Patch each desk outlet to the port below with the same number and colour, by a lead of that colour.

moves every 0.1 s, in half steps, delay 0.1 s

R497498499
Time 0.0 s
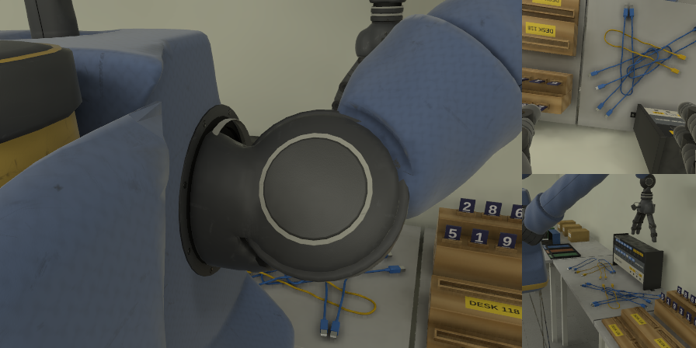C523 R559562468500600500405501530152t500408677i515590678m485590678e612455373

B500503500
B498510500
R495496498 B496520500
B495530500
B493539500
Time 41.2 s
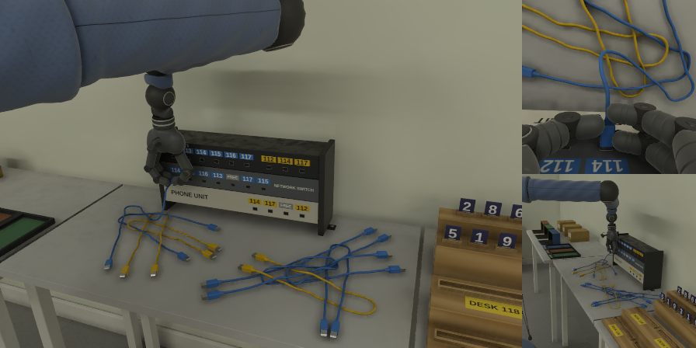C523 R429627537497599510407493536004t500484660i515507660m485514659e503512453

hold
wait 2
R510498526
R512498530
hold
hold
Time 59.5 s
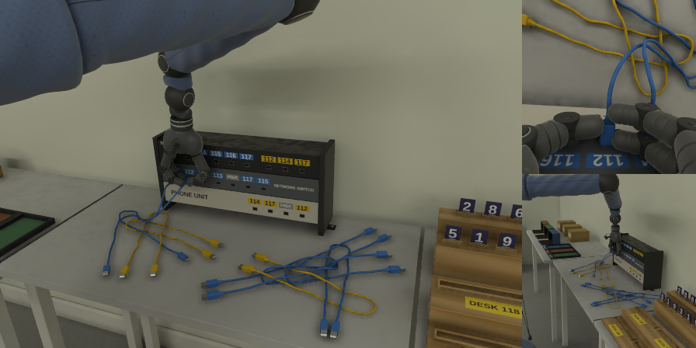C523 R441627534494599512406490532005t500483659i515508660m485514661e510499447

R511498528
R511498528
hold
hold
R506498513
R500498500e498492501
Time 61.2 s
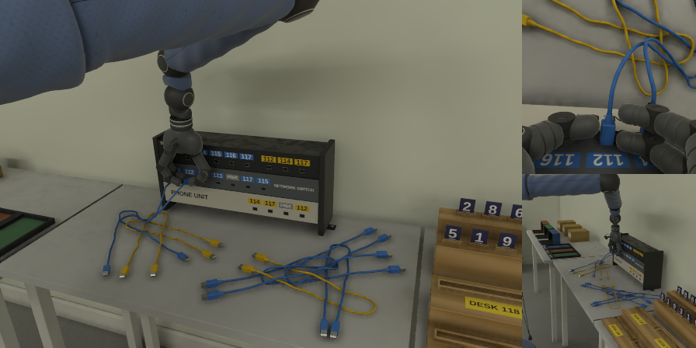C523 R441627534494599512406491532020t500478659i515520660m485519659e510498447

Rt500501500m500504501
Ri500499500
Rt500501500
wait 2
R495488494
R491470480m500502502
R484452461t500498500i500502500m500502501
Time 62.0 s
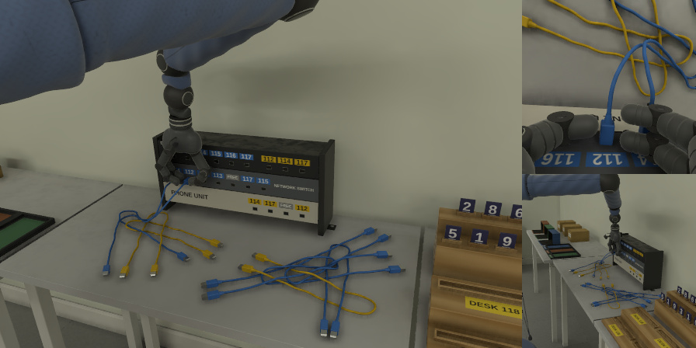C523 R440626533494599512406491532022t500478659i515521660m485523660e510498447

R479440435500502500500m500501500
R481450425500512500500t500497500i500503500e527476468
R492472431497528499500e523488474
R506494436497548499500i500501500e522504477
R519506436497564499500e522512477
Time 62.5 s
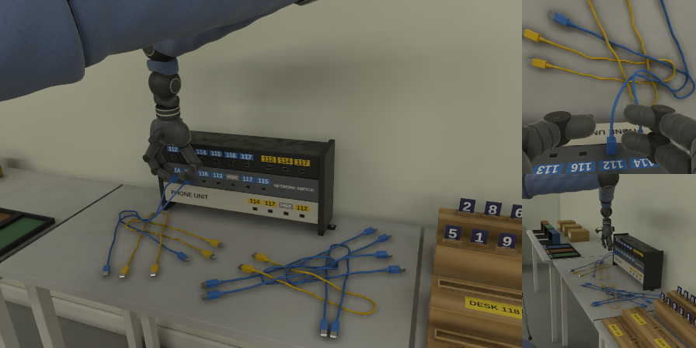C523 R438615517497599513411491545027t500475659i515524660m485524660e516491440

R532508439496572500500
R547506443495576498500
R557508452495578498500e526514470
R564510462496580500500e527516468
R562520472496580500500e523524474
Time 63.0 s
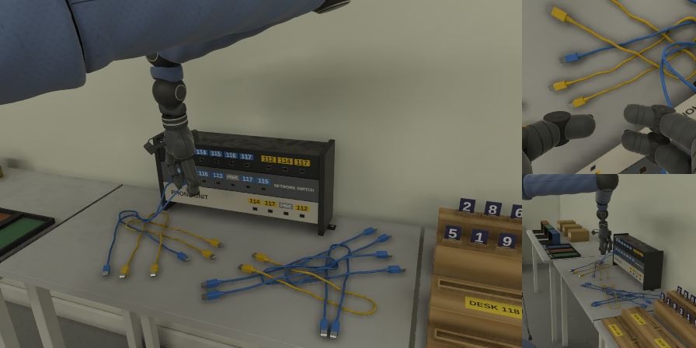C523 R448618503505599510453493588027t500474659i515524660m485524660e523494432

R555536477496580500500e519534480
R541554483497578499500e510544493
R524564489497576499500e503548503
R508564494498568501500
R501558497498556501500
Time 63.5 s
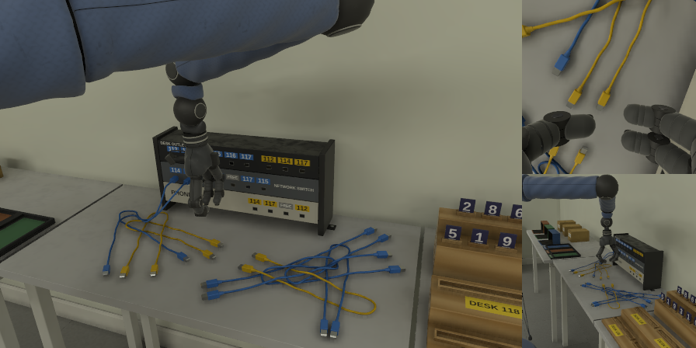C523 R461631498508600501530496595027t500474659i515524660m485524660e527503428

R499552498500540500500
R497548499500522500500
R497534499500508500500
R497514499
R497500499502500499500
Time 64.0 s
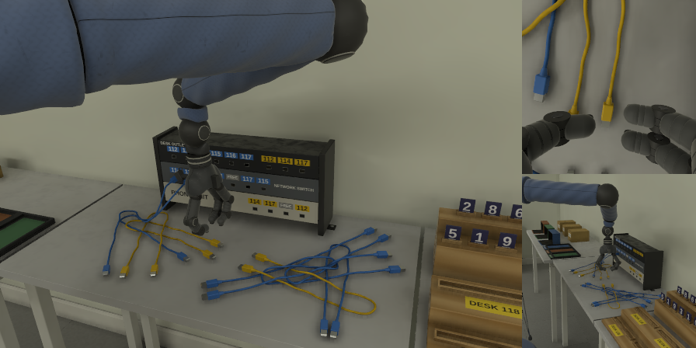C523 R462644498507600498553498585027t500474659i515524660m485524660e525514430

hold
hold
R498514501e497508503
R497530503500502500500e494516507
R497538503e494522507
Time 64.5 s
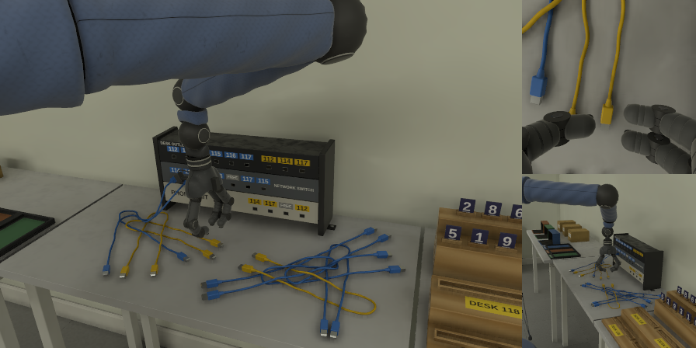C523 R461646498508600499553497585027t500474659i515524660m485524660e525514431

R498538501
R497532499
R498520501
R501510502
R503506505502498499500
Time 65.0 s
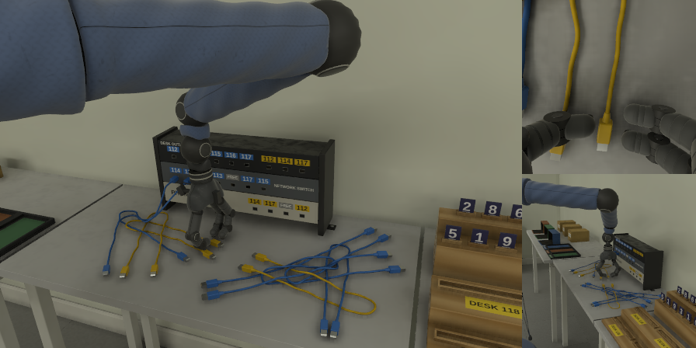C523 R461654499508600498554497584027t500474659i515524660m485524660e523519433

R503506507500496500500
R503508505500496500500
R501506502
hold
hold
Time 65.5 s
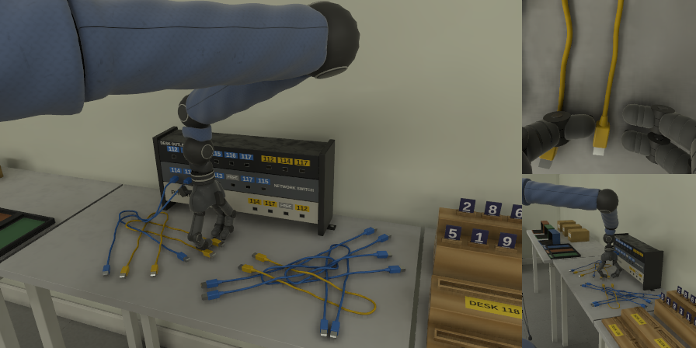C523 R462656500507600499552497586027t500474658i515523659m485524660e523520433

hold
Rt500505501i500496501m500494500
hold
hold
Rt500503501i500496501m500494500
Ri500496501m500494500
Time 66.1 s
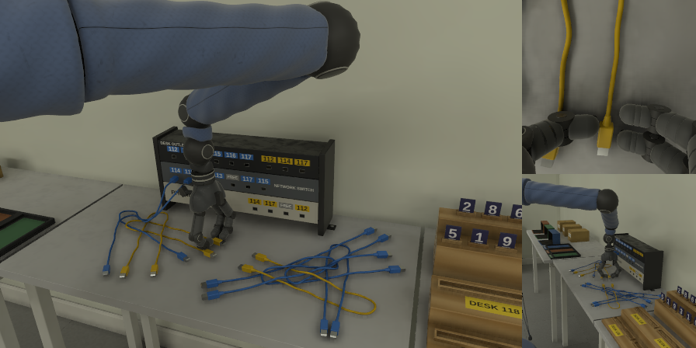C523 R462656500507600499552497586018t500479658i515520659m485519660e523520433

Rt500503501i500496501
Rt500503501i500496501m500494500
Rt500498500i500496501m500499499
Ri500496501m500500499
Ri500496501
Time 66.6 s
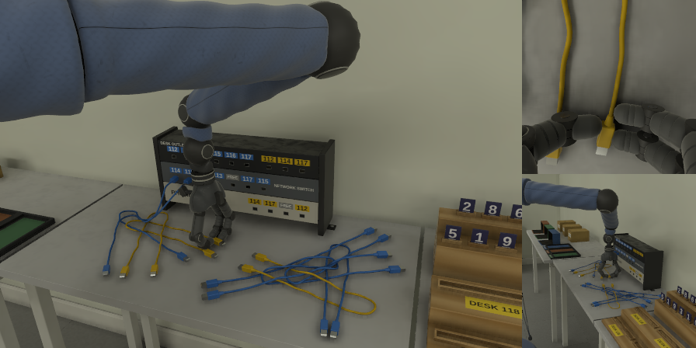C523 R462656500507600499552497586010t500481658i515514659m485513661e523520433

Ri500496501
Rt500499501i500496501
Ri500496501
Ri500496501
Ri500496501
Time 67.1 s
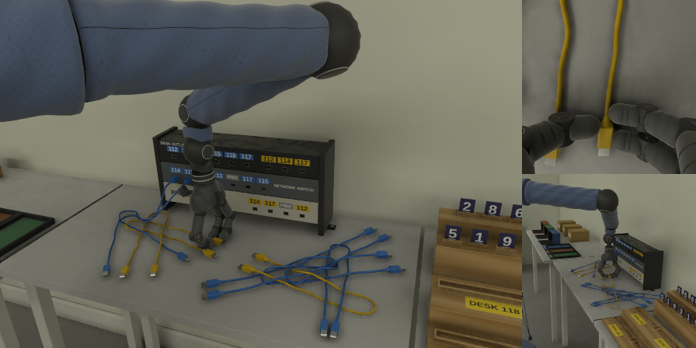C523 R463656501507600499552497586010t500479658i515509659m485514660e523520433

Ri500496501
Rt500505499i500498499m500496498
Rt500514495i500493496m500490495
Rt500521489i500487491m500484491
Rt500521488i500484491m500482490
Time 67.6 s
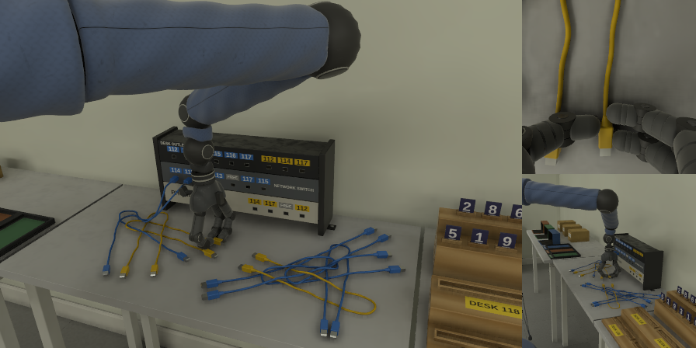C523 R463656500507600499552497586008t500480658i515507659m485514660e523520433

Rt500521488
hold
R497498499500498500500m500482490
R497488499500496500500t500521487i500483490
R497474499499492498500
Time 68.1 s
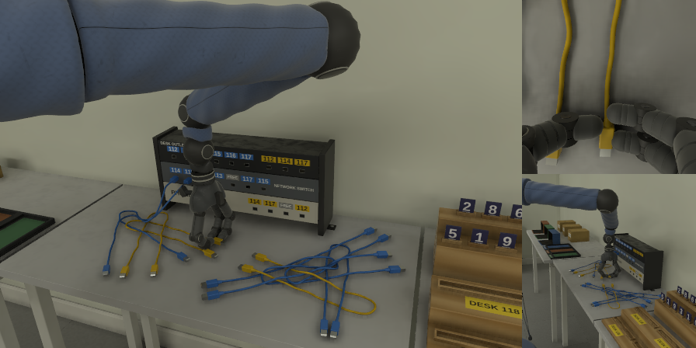C523 R462656500507600499551497586005t500482658i515507659m485513660e523520433

R497458499499486498500t500518489i500485491m500483491
R497452497500484500500t500515491i500487493m500486493e505468496
R498450496500484500500
R499462498500488500500
hold
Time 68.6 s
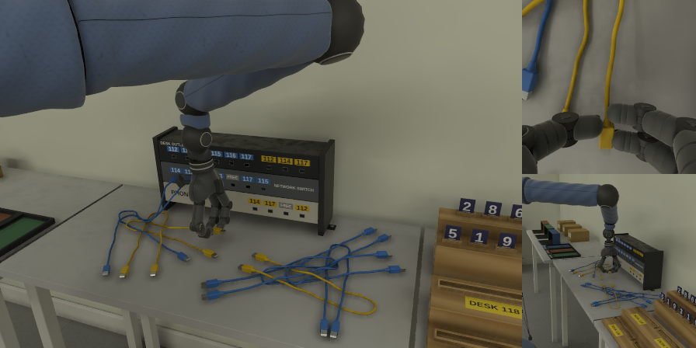C523 R462646500508600500541497591005t500482658i515507660m485513660e524513432

R498494501
hold
hold
hold
R493492481502486499500
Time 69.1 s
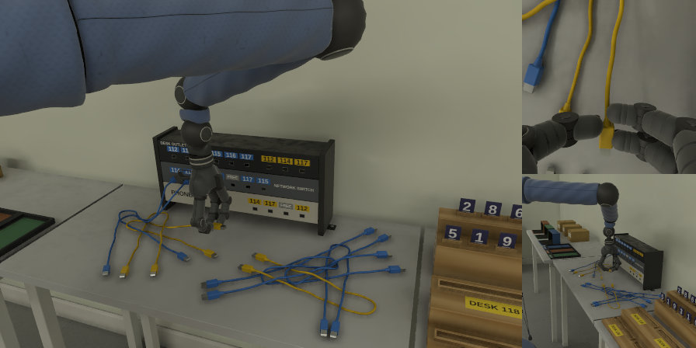C523 R463644500508600500539497592005t500482658i515507660m485513660e525512431

R492488464502470499500
R492492449502452499500
R493500442502438499500t500517490i500486492m500485492e524492467
R504504441502432499500t500519489i500485491m500483491e529490458
R516500449502428499500t500521487i500483490m500482490
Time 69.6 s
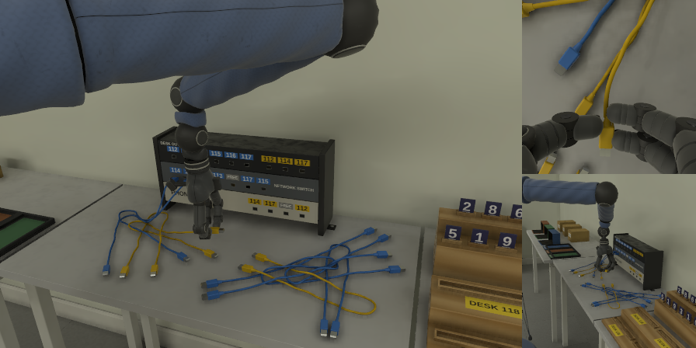C523 R461643493508600503514496599005t500482658i515507660m485513660e529510425

R534498464500426500500i500482489m500481489
R546496481500426500500t500522486e537494437
R551498501501426502500e532490441
R548498518503424501500e522486457
R543498535503424501500
